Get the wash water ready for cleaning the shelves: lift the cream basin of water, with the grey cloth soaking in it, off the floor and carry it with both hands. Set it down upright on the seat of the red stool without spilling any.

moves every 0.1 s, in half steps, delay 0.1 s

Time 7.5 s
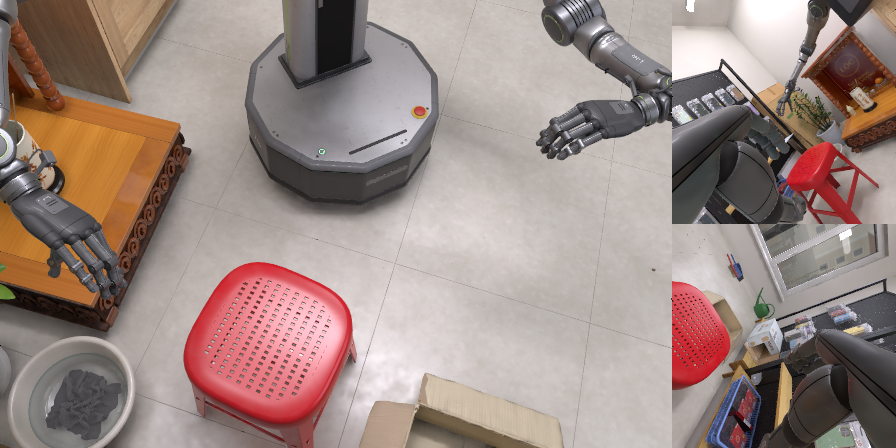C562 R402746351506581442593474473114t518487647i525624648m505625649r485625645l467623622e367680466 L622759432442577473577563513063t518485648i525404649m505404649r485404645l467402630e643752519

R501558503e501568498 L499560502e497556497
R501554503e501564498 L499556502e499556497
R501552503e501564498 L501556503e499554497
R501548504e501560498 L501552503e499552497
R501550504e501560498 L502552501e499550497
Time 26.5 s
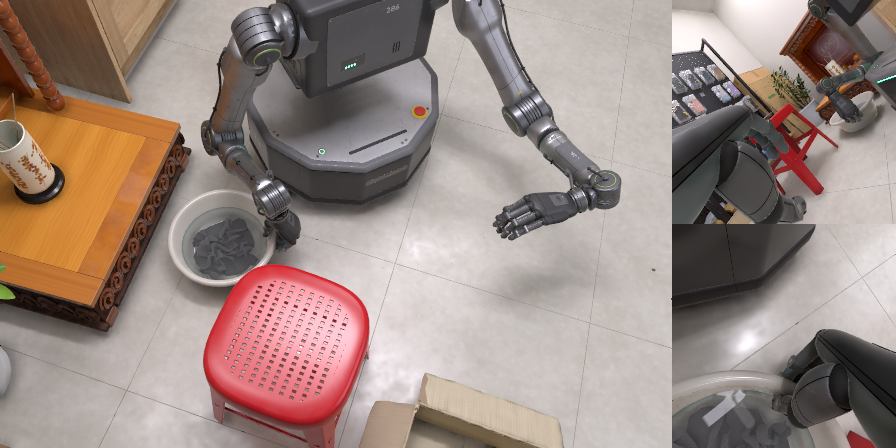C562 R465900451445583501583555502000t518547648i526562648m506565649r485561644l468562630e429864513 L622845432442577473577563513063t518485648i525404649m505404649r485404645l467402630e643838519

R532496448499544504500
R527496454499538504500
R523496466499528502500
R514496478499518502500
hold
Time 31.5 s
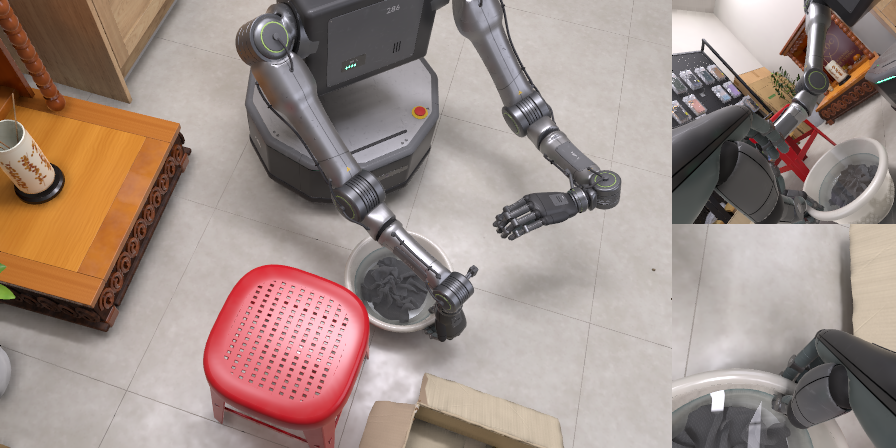C562 R581900393465583543555555438000t518548647i525562648m503565649r486561644l468562630e524828443 L622845432442577473577563513063t518485648i525404649m505404649r485404645l467402630e643839519

Rm502489495
hold
Rt504525489i499492497m501493497r500498499
Rt501504499i500499500m500499500r500499500
Rt500499500i500501500m500501500r500501500l500501500
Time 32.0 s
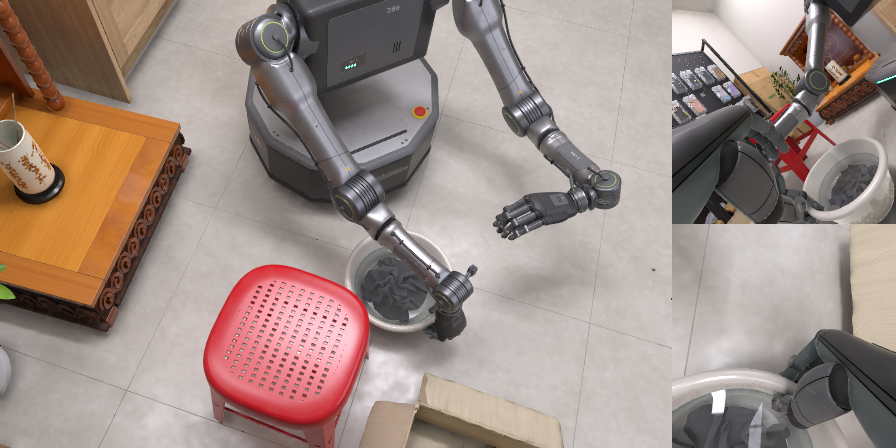C562 R581901393465584542556555438000t518547647i525562648m503565649r486560644l468562630e524828444 L622845432442577473577563513063t518485648i525404649m505404649r485404645l467402630e643838519

hold
Rt500501499i500501500m500501500r500502500l500502500
R497498501t501500499i500501500m500501500r500502500l500502500
Rt501497500i500504500m499504500r500504500l500504500
Rt500493500i500510500m500509500r500510500l499510500
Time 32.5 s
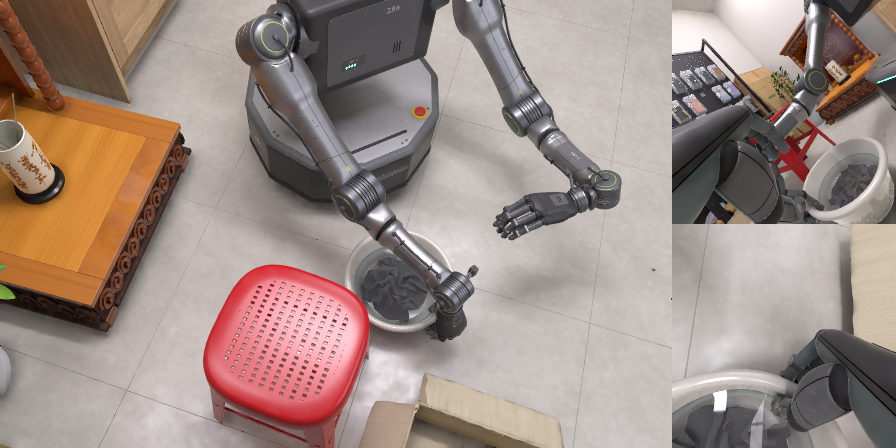C562 R581900393465583543555556438003t518544647i525564648m503567649r486563644l468564630e525828443 L622845432442577473577563513063t518485648i525404649m505404649r485404645l467402630e644838519

Rt500489500i500513501m501511500r500514501l500510500
Rt500489500i500513501m502511500r500514501l499514500
Rt500489500i500512500m501510500r500512500l499515500
Rt500490500i500511500m501510500r500511500l500515500
Rt500489500i500511500m500510500r500511500l501513500
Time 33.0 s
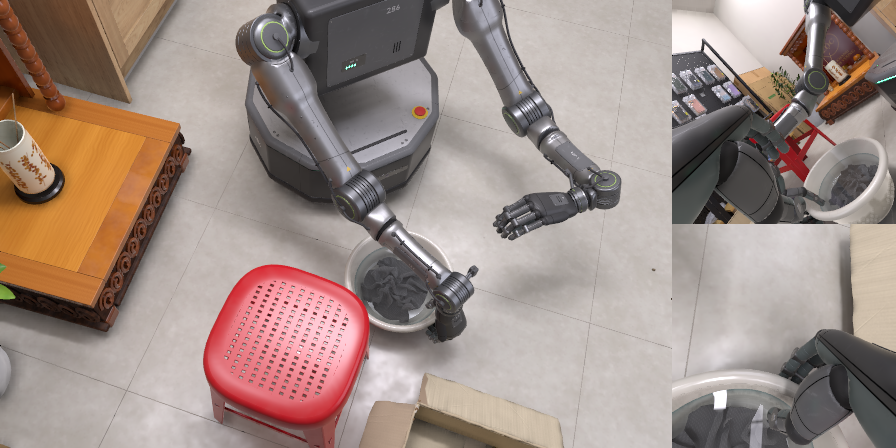C562 R581901393464583543555556438036t518529648i525583649m504583649r486582645l466584630e525827443 L622845432442577473577563513063t518485648i525404649m505404649r485404645l467402630e643839519

Rt500489500i500511500m500510500r500511500l501511500
Rt500491500m500508500r500509500l500508500
hold
hold
hold
hold
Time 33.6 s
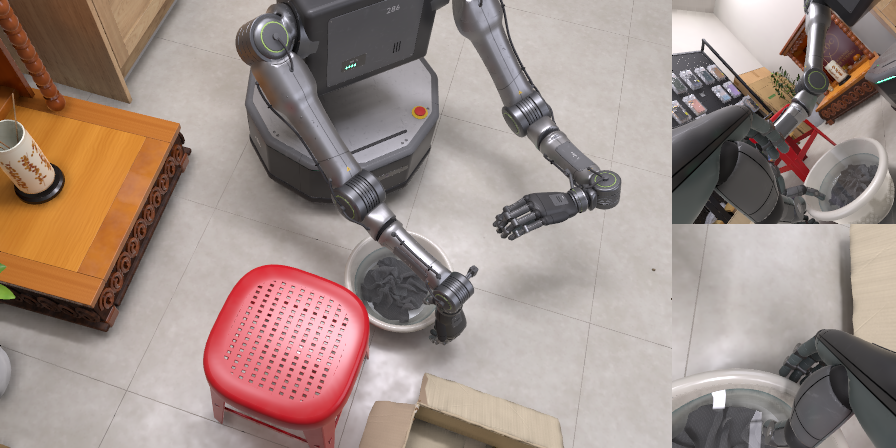C562 R581901393464583543555556438062t518516648i525596649m504596649r485596645l467598630e525827443 L622845432442577473577563513063t518485648i525404649m505404649r485404645l467402630e643839519

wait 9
R500492500
R503482497
R509466493502500501500
R514442486
R513416481501498498500
R506388477499490491500
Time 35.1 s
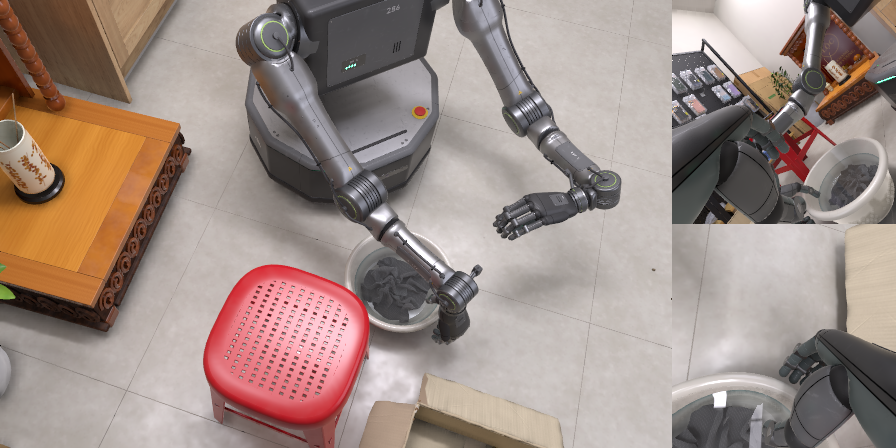C562 R582895392464583543555556438062t518516648i525596649m504596649r485596645l467598630e526825442 L622845432442577473576563513063t518485648i525404649m505404649r485404645l467402630e643838519

R494382476497482484500 L498498499
R473400482493474478500 L496500499
R454424492492470474500 L492502497
R443444499489466473500 L490504498
R432452505485466471500 L484508496
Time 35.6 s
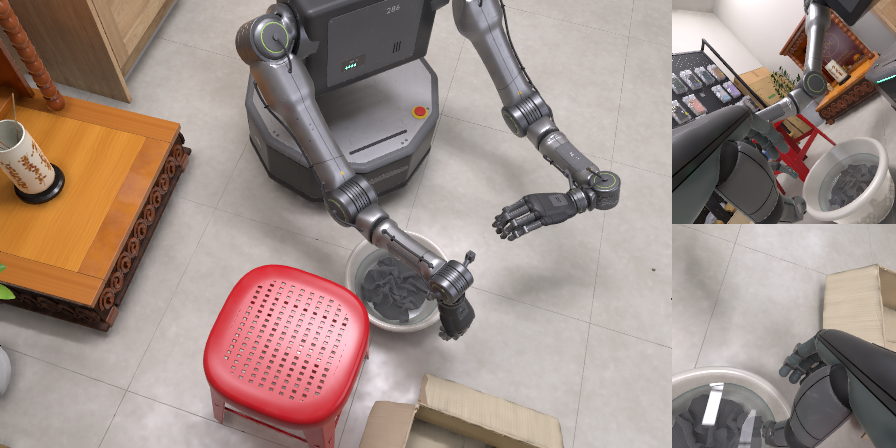C562 R579875387470589534570545445062t518516648i525596649m504596649r486596645l467598630e520829440 L622846431442577473576563513063t518485648i525404649m505404649r485404645l467402630e643839519

R426456510479468471500 L479510494
R418460515475468470500 L472514490
R411462523471468468500 L464520487498498499500
R404464531467468469500 L457526484
R398466542460468469500 L445534480
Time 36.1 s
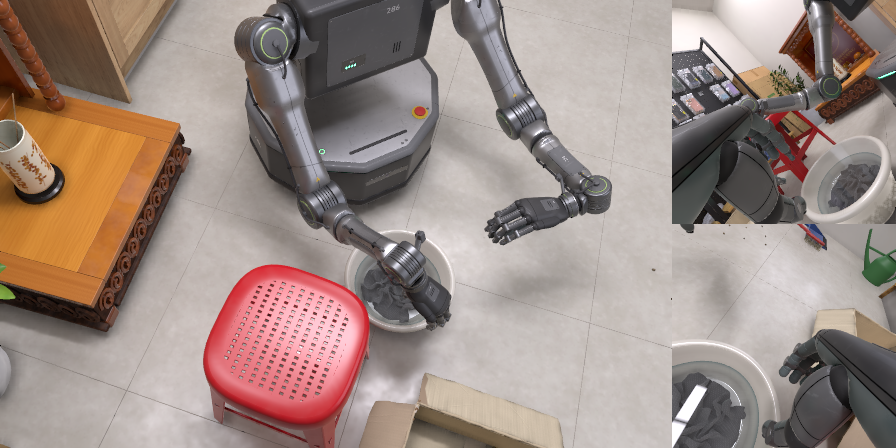C562 R564866389486598512589518458062t518516648i525596649m504596649r486596645l467598630e502844446 L617849430442577472576563514063t518485648i525404649m505404649r485404645l467402630e640841518

R391466550457466467500 L434540476
R387470561453462466500 L430544475500498500500
R386472569453458466500 L432542476
R386480574453456466500 L439538480
R387490572457454467500 L449530484
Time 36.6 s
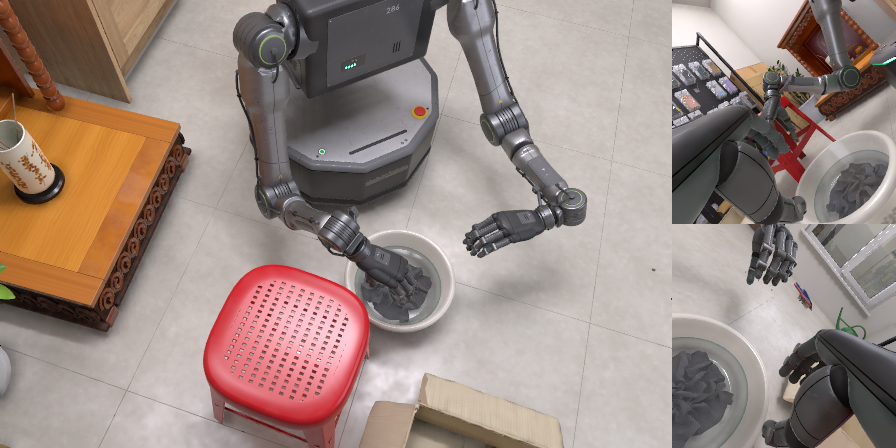C562 R543859398511597478597485483062t518516648i525596649m504596649r486596645l467598630e472859460 L603858424442576472576563514063t518485648i525404649m505404649r485404645l467402630e629846515

R390502558464456470500 L460522488498498499500
R395514537473462473500 L474514490
R411518517482472479500 L485508495
R434518502491482484500
R459512496
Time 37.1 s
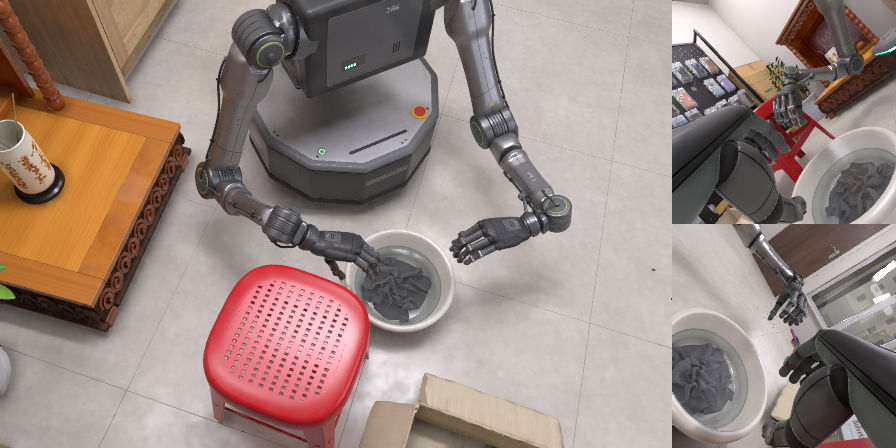C562 R523860406537585464593466515062t518516648i525596649m504596649r486596645l467598630e431858473 L597862422443576471576563515063t518485648i525404649m505404649r485404645l467402630e622848514

R478506496498496495500
hold
L499498502
hold
hold
